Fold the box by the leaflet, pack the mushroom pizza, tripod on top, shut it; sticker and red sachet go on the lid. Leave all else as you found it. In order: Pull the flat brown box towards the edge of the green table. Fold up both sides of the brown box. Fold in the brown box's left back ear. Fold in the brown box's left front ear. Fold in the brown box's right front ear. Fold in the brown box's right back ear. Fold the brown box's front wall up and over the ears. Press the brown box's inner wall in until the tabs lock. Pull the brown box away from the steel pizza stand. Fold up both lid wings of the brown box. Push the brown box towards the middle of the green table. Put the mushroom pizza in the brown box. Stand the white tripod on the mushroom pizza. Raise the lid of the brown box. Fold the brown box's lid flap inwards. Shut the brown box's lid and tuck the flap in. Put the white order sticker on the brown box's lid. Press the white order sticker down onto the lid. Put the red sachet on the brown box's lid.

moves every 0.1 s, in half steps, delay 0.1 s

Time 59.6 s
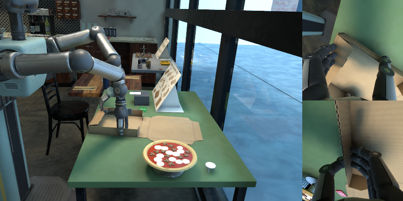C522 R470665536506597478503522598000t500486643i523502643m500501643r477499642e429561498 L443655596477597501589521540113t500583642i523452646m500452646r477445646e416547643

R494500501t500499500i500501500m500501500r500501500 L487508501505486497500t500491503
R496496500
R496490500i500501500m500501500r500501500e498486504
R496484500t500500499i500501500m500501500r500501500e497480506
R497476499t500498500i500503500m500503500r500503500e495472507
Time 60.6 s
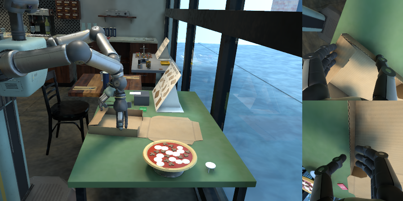C522 R468653536507598479496521598032t500471644i523521646m500521646r477520646e427549496 L441655596477597500586520546101t500572646i523452646m500452646r477447646e416548645

R471478514503436501500t500499501m500505501r500506501
R469486518503428501500t500501500
R467490519502424503500t500503500
R469490518502424503500t500502500i500501500
R469488518503422501500
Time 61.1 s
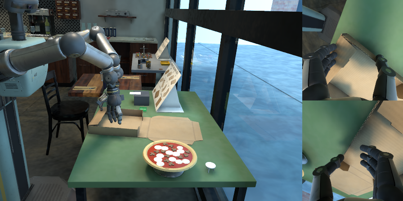C522 R461648541517598489437519576041t500469645i523527646m500527647r477528647e423542488 L441655596477597500586520546101t500572646i523452646m500452646r477447646e416548645

R469488518503422501500
R467488519503424501500
R463490519503430501500
R442494519501448495500e490484487
R420496521500468488500e491480505
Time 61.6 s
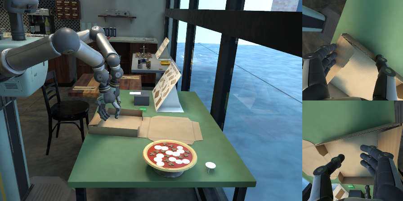C522 R451645547520598505404519518040t500470645i523528646m500527647r477528647e420537481 L441655596477597500586520546101t500572646i523452646m500452646r477447646e416548645

R400498523498486485500e496480530
R395500521499496482500e501482555
R412500516498500485500
R436500514500500488500
R466502506
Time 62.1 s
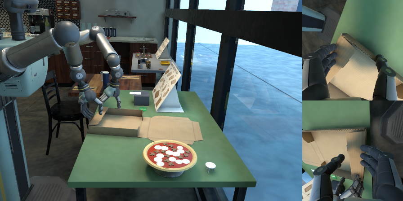C522 R427645553534594506406533508040t500470645i523528646m500527647r477528647e420532494 L441655596477597500586520546102t500572646i523452646m500452646r477447646e416548645

R489500502
hold
hold
R503508498499500503500
R508520498500498504500
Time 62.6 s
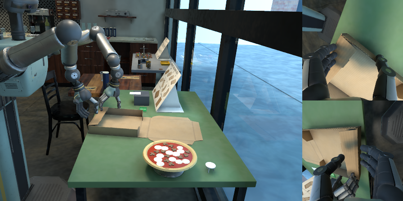C522 R424645553535594506406534508040t500470645i523528646m500528647r477528647e420533495 L441655596477597500586520546102t500572646i523452646m500452646r477447646e416548645

R511530498501498506500
R513534499500498507500
R511534498500498507500
R506528499
R503520498501500502500
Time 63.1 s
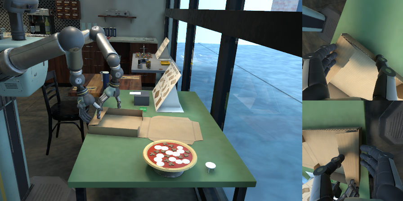C522 R428654553529596507404528507040t500470645i523528646m500528647r477528647e424540493 L442655596477597500586520546101t500572646i523452646m500452646r477447646e416548645

R502514499
R502508499
hold
Lr500505501
hold
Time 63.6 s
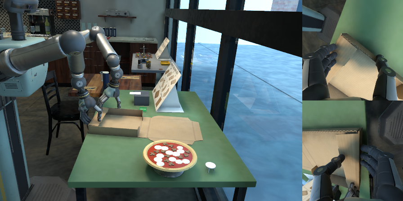C522 R428656553529596507404528507039t500471645i523528646m500528647r477528647e424542493 L441656596478597501586519547102t500572646i523452646m500452646r477448646e416548644

Rt500501500i500499500m500498500r500498500 Lt500497499i500502500m500502500r500503500
R496502500t500505500i500495500m500495500r500494500 L497502502502494499500t500493499i500506500m500506500r500506500
R491504501501500502500e499498503 L493498504503490498500t500490499i500509500m500509500r500510500
R491504501501500506500i500501500m500500499r500494500 L492488509502486496500t500498499i500511500m500511500r500513500
R491504501500500512500m500501500r500501500 L491480512501484495500i500511500m500511500r500513500
R495508499500500521500m500502500 L494472513500490493500i500511500m500512500r500512500
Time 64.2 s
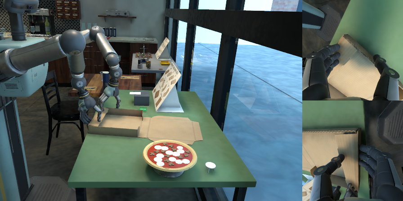C522 R427657553525597507403525507038t500470646i523527647m500525646r477523647e424541492 L440653597480598500581517555084t500566645i523464646m500464646r477460646e414547648

R497510499502500527500 L494468510499500491500i500512500m500512500r500512500
R499508498504500530500t500506500 L496472500495520484500i500512500m500512500r500512500
R500508500504500530500t500506500 L495480491494540478500i500506500m500505500r500511500
R500510500503500529500t500501500m500499500r500499500 L494482485493550476500i500505500m500505500r500509500e484474512
R499510498502500527500t500505498i500497499m500497499r500496499 L494484481493554476500i500504500m500504500r500504500e484476512
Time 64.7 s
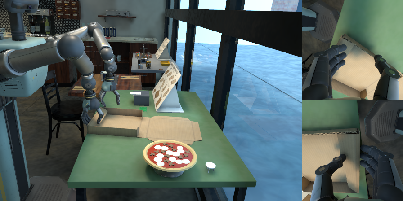C522 R428659553500600509400500507034t500475645i523528647m500526647r477525647e424546485 L440647597496600498594504533072t500567645i523477647m500477647r477477646e409541654

R499510498502500527500 L495486482492554474500t500494501i500501500m500501500r500499500e483484519
R500512500502500527500 L493486483492550477500t500475501i500505499m500505499r500504499e482490522
R500512500501502522500i500499500 L487492485493538488500t500489500i500501500m500501500r500501500e489494513
R499514498500502521500m500498500 L481498483496524500500t500491499r500502500e499502503
R499514498500500521500r500496499 L477504483499512510500t500495499
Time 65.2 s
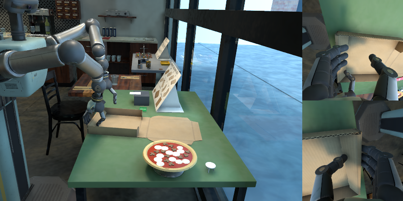C522 R428661553479597511403478507029t500478643i523526646m500525646r477524647e426551484 L437645592508599491599491494054t500553646i523481646m500481646r477479646e406538658

R499514498502500520500t500500501 L470508485502504515500t500492499
R497512499500500516500 L469510486501500518500t500490499
R497510499500500512500m500497499 L470510485501498518500t500488500
Rr500495499 L474514487501500518500t500488500
R496506498 L481518490502500520500t500488500
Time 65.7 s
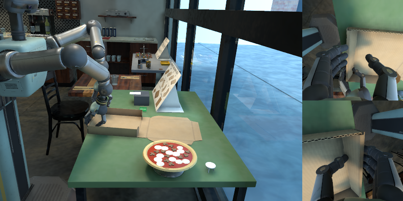C522 R428662553467594511406466506026t500480643i523525646m500524646r477524646e427554485 L429648588492599492599507492041t500540645i523480646m500480646r477480646e409540654

L490520494501500518500t500488500
Rt500500501i500498500m500497500r500495499 L495518499501500513500t500488500
Rt500502500i500496500m500495499r500493498 L497510499t500489500
Rt500503500m500494499r500492498 L497502499499500503500t500489497i500506498m500506498r500507499
Rt500504500i500496500m500493499r500491498 Lt500499500i500499500m500499500r500500501
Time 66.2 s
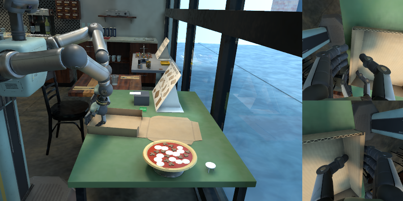C522 R428663553467594512406466506025t500481643i523523646m500523646r477523646e427554485 L428651587482598492598518493024t500524644i523481646m500481646r477481646e412544651

Rt500505499i500496499r500491498 Lt500499501
Rt500506498i500496499m500493498r500491498 Lt500496500i500501500m500501500r500501500
Rt500508498i500496499m500492498r500490498 Lt500486495i500507498m500507498r500507497
Ri500496499 Lt500499500i500499500m500499500r500499500
Rt500509498i500495499m500492498r500490498 Li500497501m500497501
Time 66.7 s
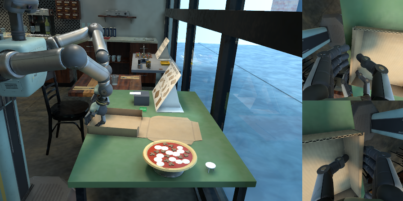C522 R428663553467594511406466506021t500482643i523521646m500521646r477521646e427555485 L428651587482598492598518493013t500516642i523485645m500485645r477485645e412544651

Rt500510497i500495499m500491498r500489497
Rt500507498i500496499m500493498r500491498 L498500501
Rt500505499i500498500m500495499r500493499 L499506503502500503500
Rt500503500m500496500r500494499 L499516503502500508500
Rt500502500i500499500m500497500r500495499 L501526502501502513500
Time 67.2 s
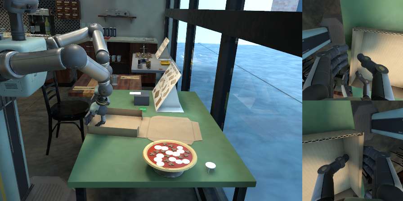C522 R428663553467594512406466506022t500482644i523521646m500521646r477521647e427554485 L428653588479597493598521493022t500521645i523481646m500481646r477480647e413545650

Rt500501500i500499500r500496499 L501534502502502515500
Rt500499500i500501500m500498499 L503538501502500515500
Rr500497499 L503536498501500513500e518526471
Rt500498500i500501500 L503528498501500509500
Rr500495499 L502518499501500506500
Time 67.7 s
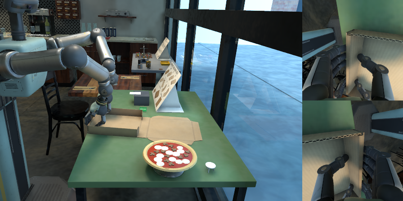C522 R428663553467594511406466506023t500481644i523522646m500522646r477522647e427554485 L429663588466594494594533492023t500521645i523481646m500480646r477480647e417552644

Rt500501500i500499500m500496499r500494499 L498508501
Rt500504499i500497499m500495499r500493498
Rt500505499r500493498 Lt500501501
Rm500495499
Rt500504499i500498500
R497500499t500508497i500495499m500492498r500490497 L496500500499500498500i500503500m500503500r500503500
R493498500500502496500t500518492i500490497m500487496r500485495 L491500501500500496500i500505500m500505500r500505500
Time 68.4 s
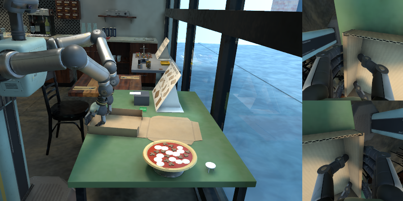C522 R428663553467594511406466506022t500481644i523521646m500521646r477520647e427555485 L429663588466594494594534492024t500522645i523480647m500480647r477480647e418553643

R491498501498502492500t500524488i500487495m500484494r500482493 L489498502500500493500m500505500r500505500
R489498502498500489500t500525488i500488496 L487498501498500489500t500497499i500501499m500501499r500502499
R489496502499500487500t500525488m500485495r500483494 L489498502498498485500t500484494i500506497m500506497r500506497
R489496502498502485500t500525487 L491498501498500485500t500473487i500512495m500512495r500511495
R491498501497502488500t500525488i500489497r500483494 L494498501499500487500t500469484i500515494m500515494r500514494
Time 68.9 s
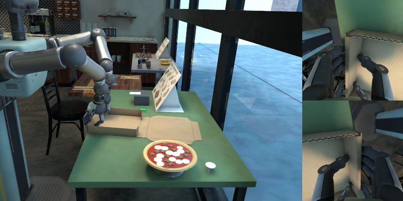C522 R426663553478597511403477508014t500485643i523516645m500516645r477517645e426553484 L427663588476597493597523492015t500518644i523485645m500485645r477484646e416551648

R496498500498500489500m500486495 L496498500498500489500t500474487r500514495
R498498501499500491500i500490497m500487495r500485495 L497498499499500491500i500514495m500514495r500513496
Rt500518491i500491497m500488496r500486495 Lt500481490i500512496m500512496r500511497
hold
Rt500519490m500488496r500486495 Lt500479490i500512496m500512496r500511496
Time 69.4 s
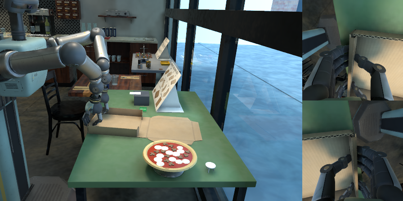C522 R425663554483598510402483508004t500490642i523512644m500511644r477511645e426552484 L427663588482598493598517492003t500511642i523490645m500490645r477490645e415551650

Rt500520490i500491497 Lt500479489r500511496
hold
Lt500478488i500513495m500513495r500512496
Rt500513494i500494498m500492497r500491497
Rt500502499i500499500m500498500r500498500
Rt500499500i500501500m500501500r500501500
hold
Rt500500499i500501499m500501499r500501499
Rt500499499
Rt500496500i500504500m500504500r500504500
Rt500496500
Rt500496500
Rt500495501i500503501m500503501r500503501
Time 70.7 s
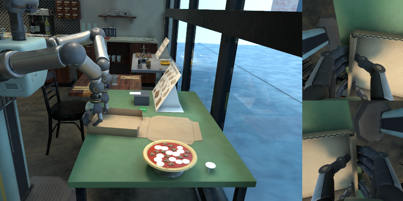C522 R425663554483598510402483508014t500485642i523516644m500516645r477516645e426552484 L427663588482598493598517492003t500512643i523491645m500490645r477490645e415551650

Rt500495502i500503502m500503502r500503501
Rt500495502i500503502r500503501
R497490499m500502501
R497474499499500503500t500497501i500501500
R500462500499500505500i500501500m500501500r500501500e494478501
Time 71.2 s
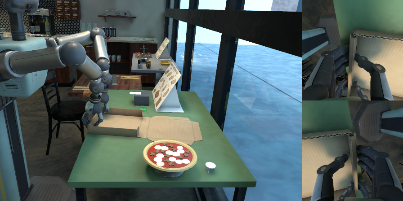C522 R425661554483598510402482508023t500479644i523520647m500520646r477520646e425550484 L427663588482598493598517492003t500512643i523491645m500490645r477490645e415551650

R504456500498500508500e493474504
R512462500496500514500e496480514 Li500514494r500512495
R523482500490498519500
R528498500489498520500
R520506502493498516500
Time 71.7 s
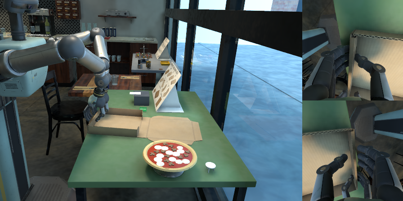C522 R429653554471596505405470508025t500478645i523521646m500521647r477520646e425547490 L427663588482598493598517492003t500512643i523491645m500491645r477490645e415551650

R508506502
hold
R496500498500500500500
hold
hold
